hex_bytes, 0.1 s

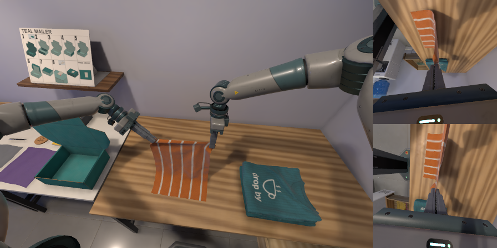R 118 543 404, -3 99 -15, 14 15 98, 2. L -160 549 440, 72 66 -21, 15 15 98, 2. Base. Head 8 45. Camera 1661, 0 71 70, 100 0 0

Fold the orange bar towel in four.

7FB86B84B7E47F87FEFFF83686B8317F37FF811FFF800800800800800
